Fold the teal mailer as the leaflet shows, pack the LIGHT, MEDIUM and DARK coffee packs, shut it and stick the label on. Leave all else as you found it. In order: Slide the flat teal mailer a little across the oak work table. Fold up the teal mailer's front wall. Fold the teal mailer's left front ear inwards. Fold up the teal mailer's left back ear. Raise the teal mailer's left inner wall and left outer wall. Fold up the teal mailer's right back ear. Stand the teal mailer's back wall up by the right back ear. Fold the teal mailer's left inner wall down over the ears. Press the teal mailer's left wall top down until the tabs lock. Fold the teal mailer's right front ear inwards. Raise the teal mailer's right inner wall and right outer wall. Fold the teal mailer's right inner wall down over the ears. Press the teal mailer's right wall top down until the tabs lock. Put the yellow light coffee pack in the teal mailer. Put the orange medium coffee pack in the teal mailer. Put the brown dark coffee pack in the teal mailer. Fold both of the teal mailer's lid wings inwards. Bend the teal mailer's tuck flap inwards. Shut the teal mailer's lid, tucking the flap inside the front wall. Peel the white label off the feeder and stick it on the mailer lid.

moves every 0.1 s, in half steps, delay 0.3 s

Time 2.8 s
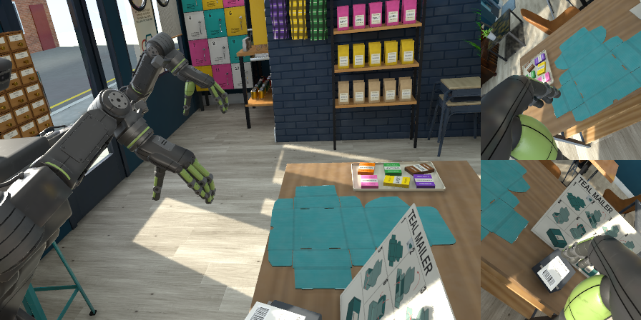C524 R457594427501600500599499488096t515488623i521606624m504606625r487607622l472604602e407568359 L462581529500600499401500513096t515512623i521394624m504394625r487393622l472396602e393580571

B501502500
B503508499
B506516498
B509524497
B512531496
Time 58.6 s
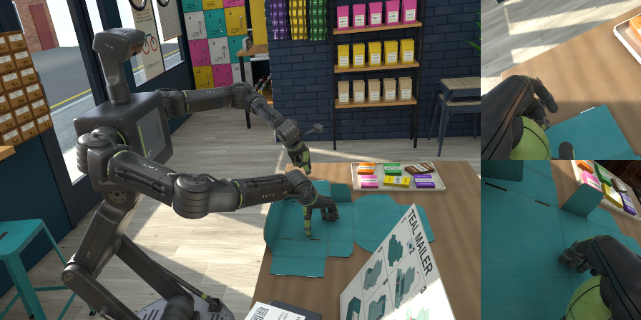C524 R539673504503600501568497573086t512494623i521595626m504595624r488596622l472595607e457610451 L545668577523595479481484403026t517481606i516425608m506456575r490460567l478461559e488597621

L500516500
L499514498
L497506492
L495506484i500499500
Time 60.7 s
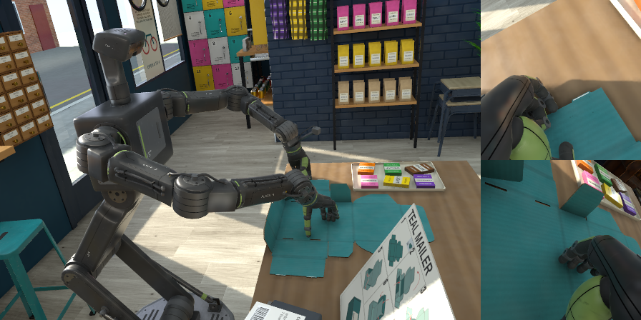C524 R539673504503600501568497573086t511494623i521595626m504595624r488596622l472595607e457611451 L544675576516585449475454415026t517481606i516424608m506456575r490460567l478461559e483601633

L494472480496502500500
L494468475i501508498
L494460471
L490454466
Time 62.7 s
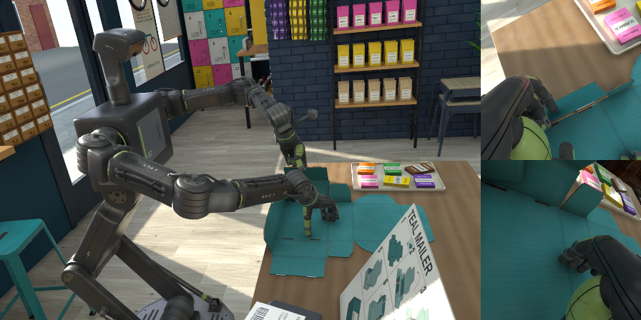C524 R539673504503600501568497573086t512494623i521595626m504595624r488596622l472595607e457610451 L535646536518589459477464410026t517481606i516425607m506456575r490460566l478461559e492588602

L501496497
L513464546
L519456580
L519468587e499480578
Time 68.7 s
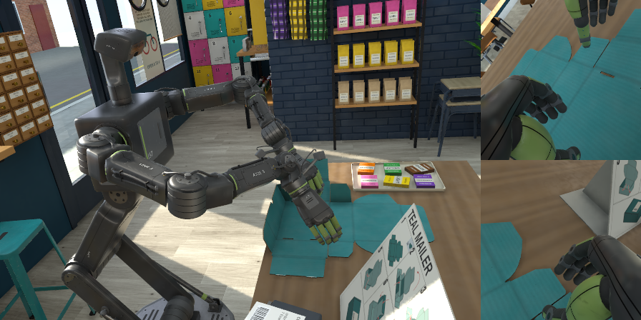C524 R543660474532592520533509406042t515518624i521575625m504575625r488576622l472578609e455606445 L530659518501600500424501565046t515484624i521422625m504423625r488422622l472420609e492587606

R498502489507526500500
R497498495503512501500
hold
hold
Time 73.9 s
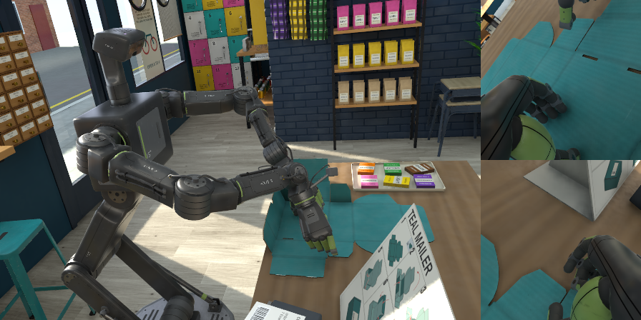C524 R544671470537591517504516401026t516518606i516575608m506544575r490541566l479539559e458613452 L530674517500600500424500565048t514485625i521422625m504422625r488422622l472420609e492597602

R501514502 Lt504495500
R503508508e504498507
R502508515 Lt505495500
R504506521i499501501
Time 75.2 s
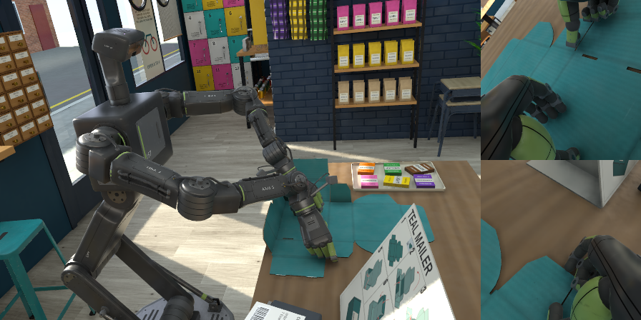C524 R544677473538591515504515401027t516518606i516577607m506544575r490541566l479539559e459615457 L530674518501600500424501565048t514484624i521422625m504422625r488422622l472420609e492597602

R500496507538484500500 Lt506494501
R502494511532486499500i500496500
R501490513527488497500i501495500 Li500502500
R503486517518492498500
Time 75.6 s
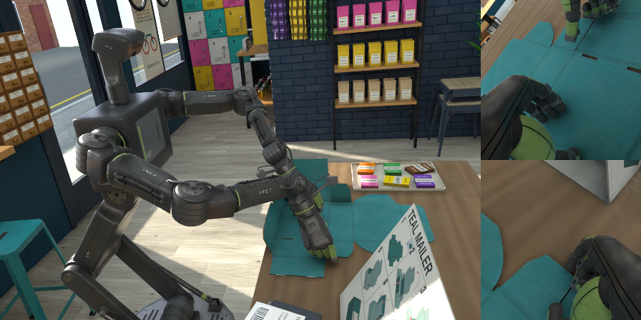C524 R544676473536587532510531405027t516518606i516578608m506544575r490541566l479539559e455615450 L530674517501600500424501565048t514484624i521422625m504422625r488422622l472420609e492597602

R506482520i501492499
R506474525500498500500i501491499e510484505
R506472529496500500500i502490498e514480510
R508474535494500499500i502489498 L494532506t507492499
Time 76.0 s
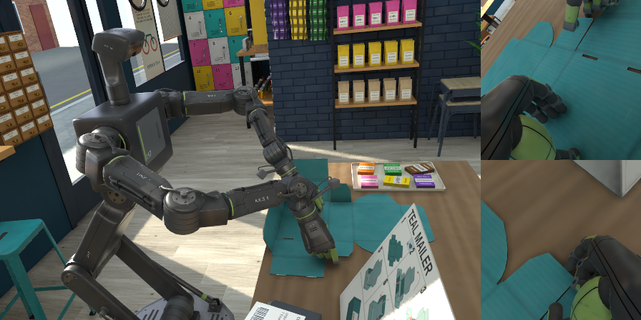C524 R543673473534580549516546413029t516518606i515580609m506544575r490541566l479539559e452616445 L530674517500600500424500565047t514485625i521424625m504422625r488422622l472420609e492597602

R508478540494500499500i502488498 Li500499500
R507484541496500500500i501489498
R507492541497498502500i501490499 Lt507491500i501498501
R506498539i500492500
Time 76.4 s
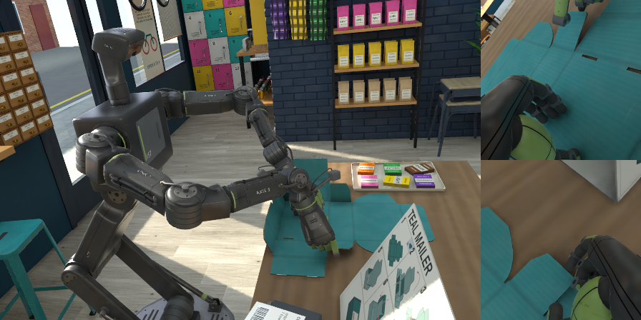C524 R544668475535582545515543411028t516518606i516579608m506544575r490541566l479539559e454612446 L530674517500600500424500565048t515485625i521424625m504422625r488422622l472420609e492597602

R503502538500500500500t500499500i500496503 Lt507490500
R504504537500510493500i499500505
R513500532500518481500t500498500i499504504 Li500498500
R517492523500522477500i499506501 Li500498500
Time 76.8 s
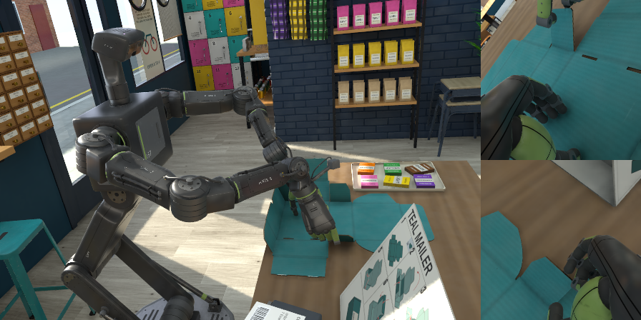C524 R546663479536584541514539409023t516518606i518569603m506544575r490541566l479539559e457610450 L530674518501600500424501565048t515485625i521424626m504422625r488422622l472420609e492597602

R520494521500522477500i499507500
R520496525500516481500i499506499
R517498532504506488500m500501503 Lt505492499
R513504536506498491500e507502515 Li499500500
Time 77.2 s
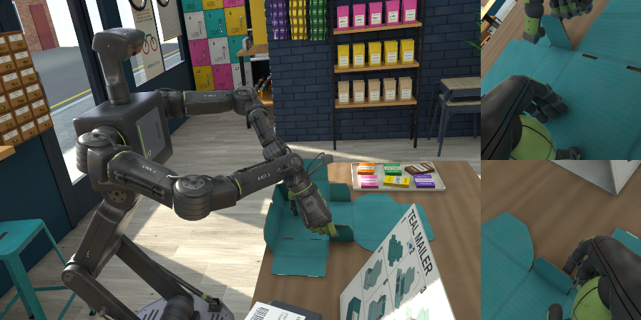C524 R548663486549579536508537408026t516517607i517572608m506543573r490541566l479539559e457612452 L530674518501600499424501565047t516484624i522422626m504422625r488422622l472420609e492597602

R511508536510494494500
R510512534513492494500 Lt505492500
R509518532515490493500m499500501
R508524528514490496500
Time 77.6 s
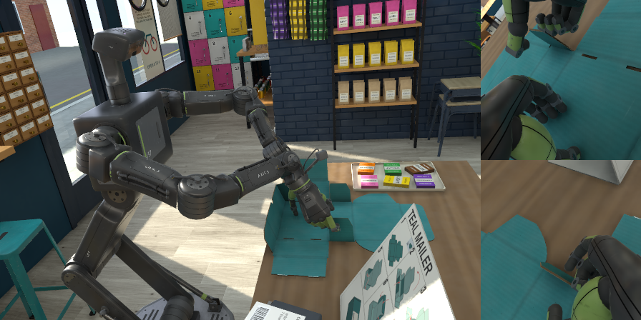C524 R551662492559573534506539408029t516517607i516578607m506543574r490541566l479539559e459614456 L530674518501600499424501565047t516484624i521422626m504422625r488422622l472420609e492597602

R508530524513492499500
R506534520512492504500m500500499
R505534516511494507500
R505522508509496506500 Lt505491500i500499500
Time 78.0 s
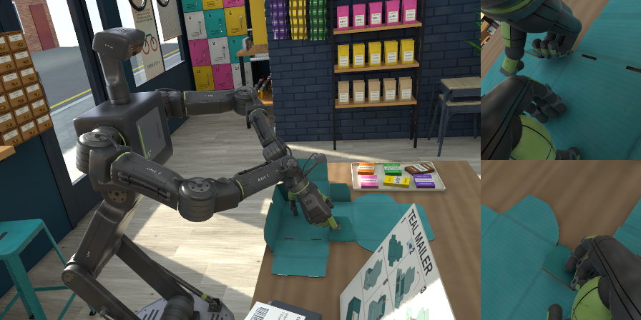C524 R553665500559567545513547413029t516517607i516578607m506544575r490541566l479539559e459617457 L530674518501600499424501565047t515484624i521423625m504422625r488422622l472420609e492597602

R502508503504498502500
Ri500500501
hold
hold
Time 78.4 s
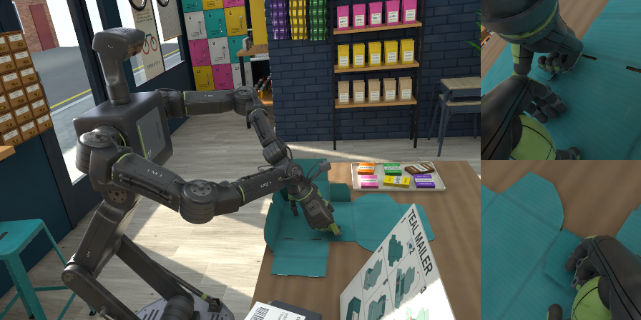C524 R553671503555565552515554417029t516517607i516577607m506544575r490541566l479539559e459620460 L530674518501600499424501565047t515484624i521422625m504422625r488422622l472420609e492597602

Ri499500501
Li501500500
Ri499501501
Ri499501501
R501506502 Lt505492500
R497488492496502498500
R494470483490508495500e500480481
R495460470485510495500e503474482 Lt505492500
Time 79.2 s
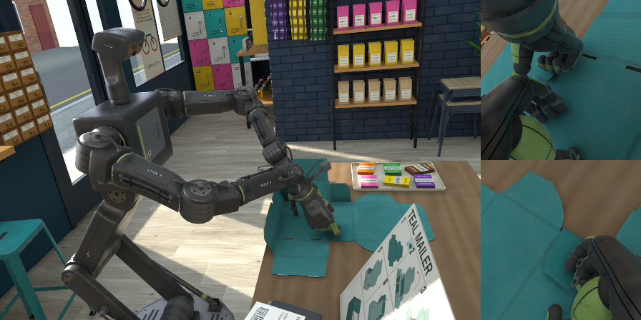C524 R553671503555565552515553417029t516517607i516578607m506544574r490541566l479539559e459620460 L530674518501600500424501565047t515484624i521422625m504422625r488422622l472420609e492597602

R493464462484510501500
R493472455484512505500
R494482452487510506500i500499499 Li499500500
R494492449490508506500
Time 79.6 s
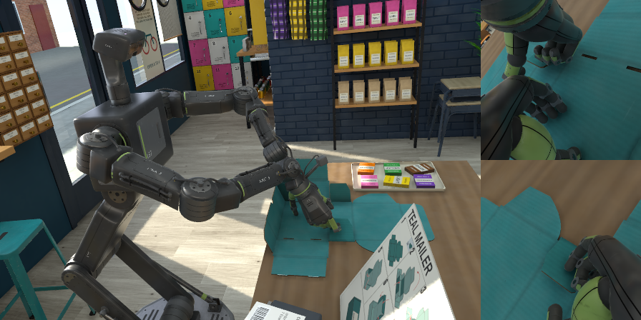C524 R553666500559567545513547413030t516517607i516578608m506544574r490541566l479539559e459616458 L530674518500600500424500565047t515484624i522422625m504422625r488422622l472420609e492597602

R493498450493506504500 Lt504492500
R496500467497504502500
hold
hold
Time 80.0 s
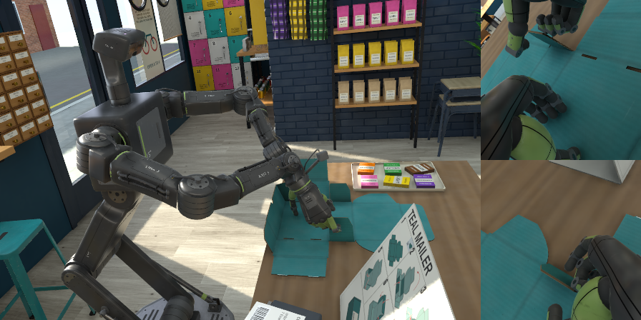C524 R551662488559574533504538407029t516517607i516578607m506544574r490541566l479539559e458613454 L530674518500600500424500565047t515484624i521422625m504422625r488422622l472420609e492597602

Li500500501
hold
hold
hold
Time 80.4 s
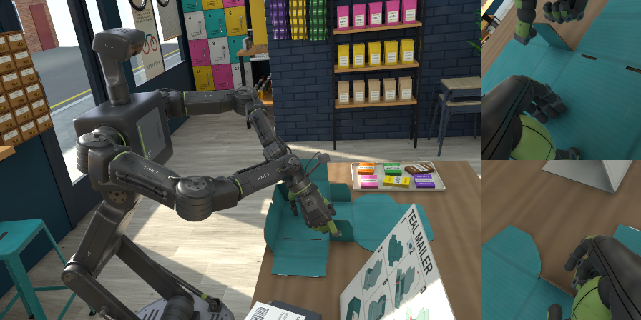C524 R551662485559575531503537407029t516517607i516577607m506544574r490541566l479539559e458613453 L530674518500600500424500565047t515484624i521423625m504422625r488422622l472420609e492597602

R502502499 Li501499500
hold
Lt505491499
hold
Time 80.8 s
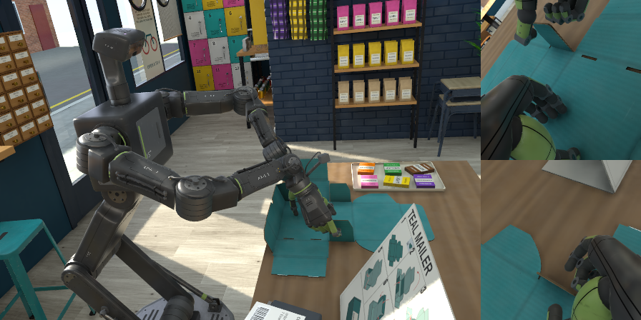C524 R551662485559575531503537407029t516517607i516577607m506544574r490541566l479539559e458613453 L530674518501600499424501565047t515485625i521423626m504422625r488422622l472420609e492597602

Li500499500
R499488491
R496468479
R494464475e495476477 Lt505490500i500499500
R497480488
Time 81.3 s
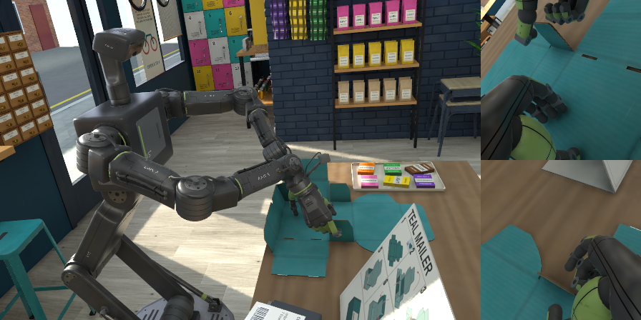C524 R551662485559575531503537407029t516517607i516577607m506544574r490541566l479539559e458613453 L530674518501600499424501565047t515484624i521423625m504422625r488422622l472420609e492597602

hold
hold
R502500499 Lt504491500
Rt500499501i500501502
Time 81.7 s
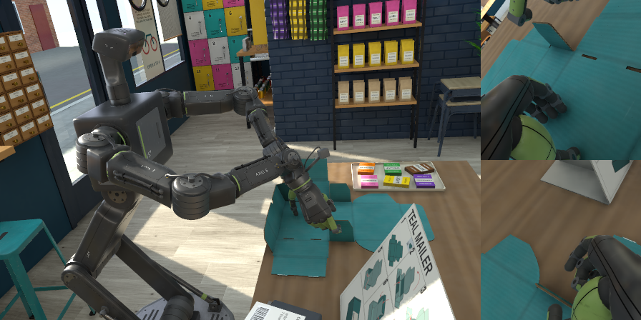C524 R550657482559575531503537407029t516517607i516577607m506544574r490541566l479539559e457610450 L530674518501600499424501565047t515484624i521422625m504422625r488422622l472420609e492597602

Rt501495508i499507510
Rt502487515i498517516
Rt498478515i499522514
Rt498478509i501517507
Rt499484502
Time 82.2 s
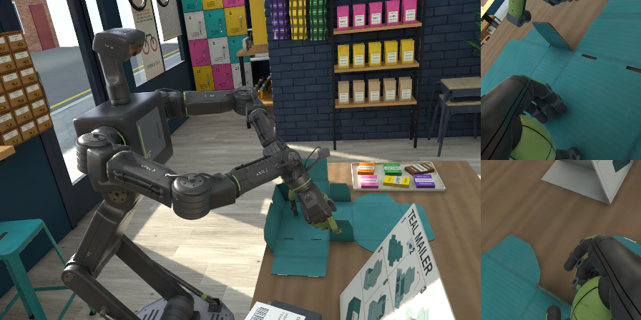C524 R550657482559575531503537407034t517514611i515582614m506544574r490541566l479539559e457610450 L530674518500600500424501565047t515484624i521422625m504422625r488422622l472420609e492597602

Rt500492499i501504499
Rt500497499i500503499
hold
hold
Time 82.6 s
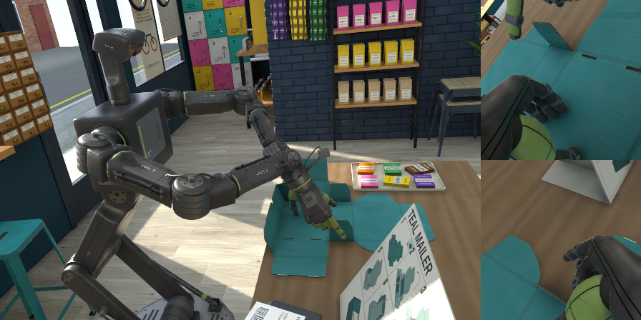C524 R550657482559575531503537407069t516490623i515603625m506544574r490541566l479539559e457610450 L530674518500600500424501565047t515484624i521422625m504422625r488422622l472420609e492597602

Lt504490500
Rt500502501i500497501
R503502501
R503504501499500498500t500505502i500495502
R503506501
R503506501501498497500t500505501i500495501 Lt504491499
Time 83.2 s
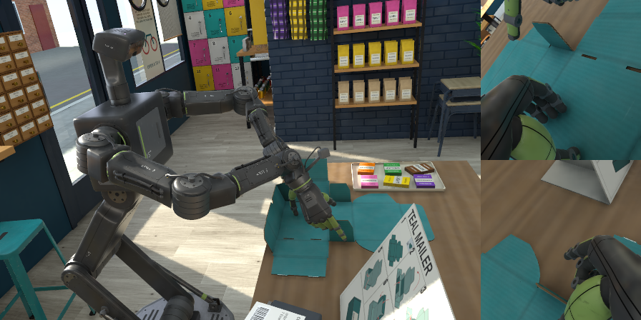C524 R550657482559575531503537407071t515489623i515605624m506544574r490541566l479539559e457610450 L530674518500600500424500565047t515484625i521422625m504422625r488422622l472420609e492597602

R503504501501498497500t500511502i500488502m501500498r500500499l500500499
R502504499t500503500i500496500m501500500r499500500l501500500
R503504501499500498500t500502499i500498499
R503506501501500497500t500499499i500500499m500500501r500500501l500500501
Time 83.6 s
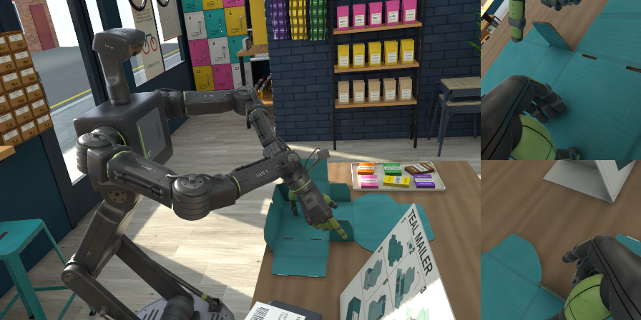C524 R551658482560574532504537407062t515494625i515599626m506544574r490541566l479539559e457611450 L530674518500600500424500565047t515484625i521422625m504422625r488422622l472420609e492597602

R504506500501500497500t500502499i500498499
R504504500t499504500i499495500
R503504501499500498500t499504500
R503504501501500497500t500505500i500494500
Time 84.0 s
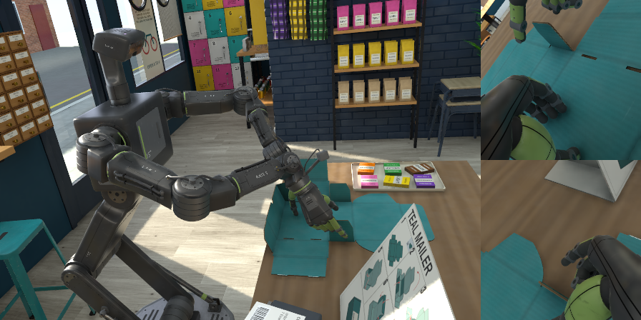C524 R551659482561573532505536407056t516498625i515594625m507544574r490540566l479539560e457611450 L530674518501600500424501565047t515484624i521422625m504422625r488422622l472420609e492597602

R503504501501498497500t500504500
R503504498t500504500i500495500
R503504498499500498500t500504500
R503504501500500496500t500504500i500495500
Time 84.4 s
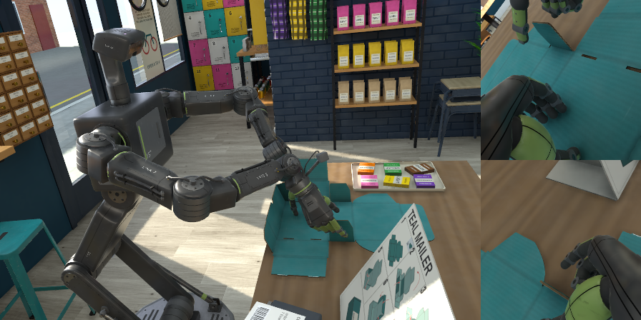C524 R552659483562572532506536407047t515503624i515587625m506544574r490540566l478539560e457612451 L530674518501600500424501565047t515484624i521422625m504422625r488422622l472420609e492597602

R503506501t500504500i500496500
R503506501t500509500i500495500
R503504501499500498500t500504500i500496500
R503504501t500509500i500495500 Li500500501
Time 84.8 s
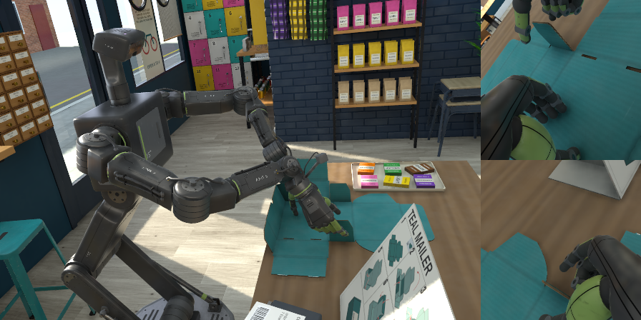C524 R552660483564570532507536407040t515508624i515582625m506544574r490540566l478539560e457613451 L530674518501600500424501565047t515484624i521422625m504422625r488422622l472420609e492597602

R503506501501500497500t500503500i500495500
R503506501t500504500i500495500 Lt504490500
R504504500501498497500t500503500i500495500 Lt504490500
R504504500t500504500i500495500
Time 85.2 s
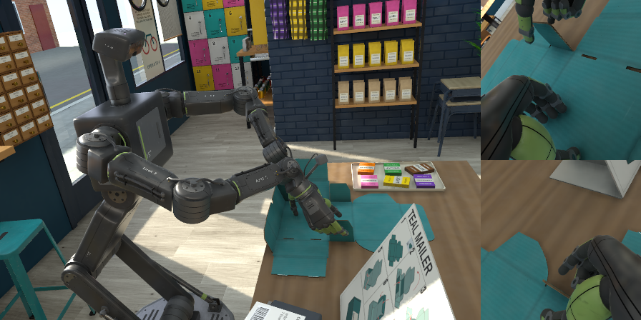C524 R553661483564570532508535407030t515515625i515577625m506544574r490540566l478539560e457614451 L530674518501600499424501565047t515484624i521423626m504422625r488422622l472420609e492597602

R503504498499500498500t500504500i500495500 Li500499500
R503504501t500505500i500497500
Rt500502500i500499500
R500500500t501507499i501493499m500500499r500500499l501500499 Li500499499
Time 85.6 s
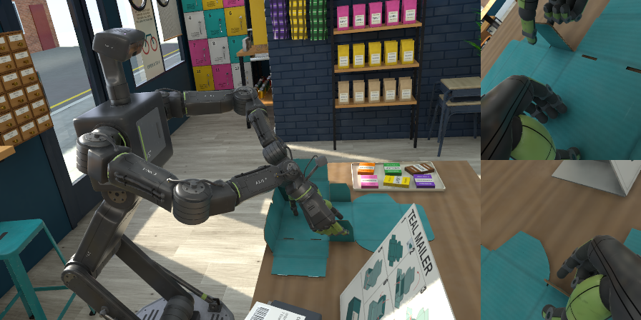C524 R554662484565569532509535407023t515519625i515571625m506544574r490540566l478539560e456615451 L530674518501600499424501565047t515484625i521423626m504422625r488422622l472420609e492597602

Rt500503500i500497500m499500500l501500500
Rt500504499i500497499
Rt500512497i501489497m500500498r500500498l500500498
Rt500502500i500498500m501500500r500499500l499500500
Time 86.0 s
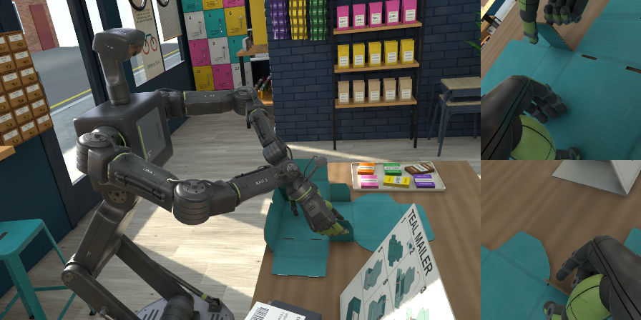C524 R554663484566568532509535407016t516525624i516566625m506544574r490540566l479539560e456615452 L530674518500600499424501565047t515484625i521422625m504422625r488422622l472420609e492597602

Rt501509498i501492498m500500498r500500498l500500498
Rt500495502i499506502m500500502r500500501l500500501 Li500501500
Ri499505501
hold
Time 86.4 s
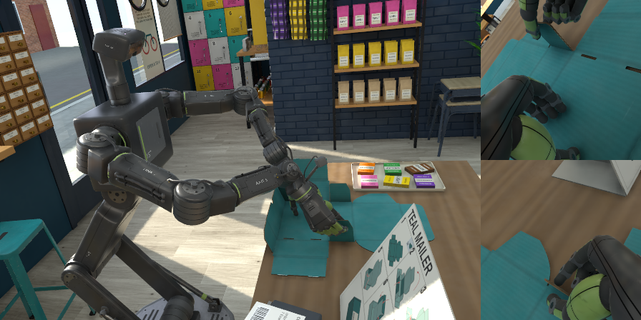C524 R554662484566568532509535407006t515532623i516560624m507544573r490540565l478539559e456615452 L530674518500600500424500565047t515484625i521422625m504422625r488422622l472420609e492597602

Lt505491499m500501500
hold
Li500500501
Rt500503500i500498500
Rt500506498i500496499m500500499
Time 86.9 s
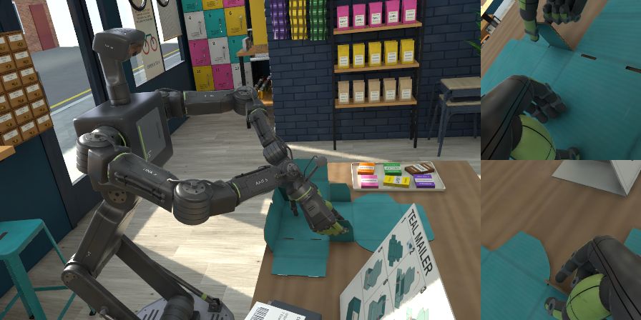C524 R554662484566568532509535407012t515528625i515565625m506544575r490540566l478539559e456615452 L530674518500600500424500565047t515484624i521422625m504422625r488422622l472420609e492597602

Rt500503500i500498500 Lt505490500
Rt500506499i500496499 Lm500499500
Rt500510498i501492498m500500497r500500497l501500498
Rt500501500i500499500m500500501r499500500l501500500
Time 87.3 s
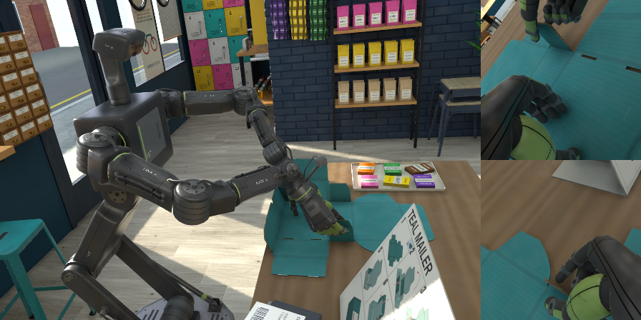C524 R554662484566568532509535407009t515530624i515564625m506544575r490540566l478539559e456615452 L530674518501600499424501565047t515484624i521423626m504423625r488422622l472420609e492597602

Ri500500501m500500501r500500501
Rt500499500i500501500r500500501l500500501
Rt501510497i502491497m500500497r500500498l500500498 Li501499500
Rt500499501i500500501m499500500r500500501l500500501
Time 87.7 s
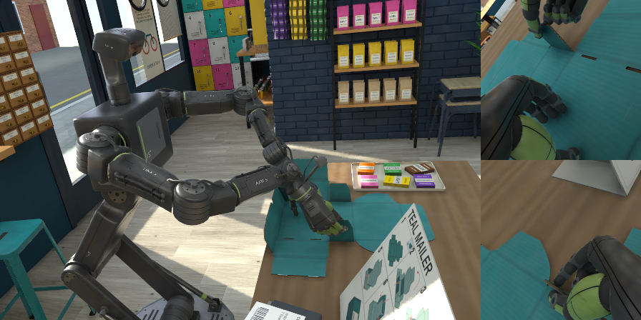C524 R554662484566568532509535407000t516538623i516558624m506544572r490540564l479539558e456615452 L530674518501600499424501565047t515484624i521423626m504422625r488422622l472420609e492597602

Rt500502500i500498500m499500500r499500500l501500500
Rt501506498i501493498m500500498r500501498l500500498 Li500499500
R501502497t501515494i502485494r500500497l501500497
Rt502518493i503482493r500500497
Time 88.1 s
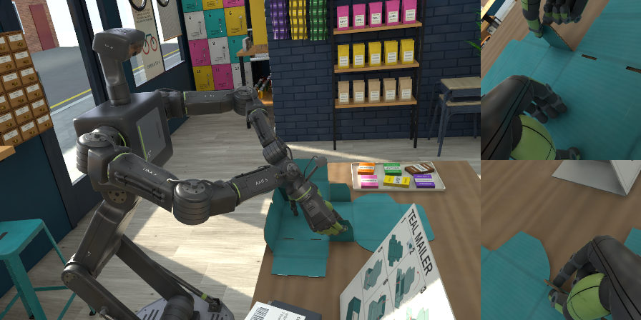C524 R554662484566568532509535407000t516537624i516558625m506544573r490540566l479539559e456615452 L530674518501600499424501565047t515484624i521423625m504422625r488422622l472420609e492597602

Rt501518493i503481492m500500497r500500497l501501498
Rt502520491i504478490m500500497l500500498
Rt502524488i504474486m500500497r500500497l500500498
Rt502525488i503473485m500500497r500501497l500500498 Li500499500
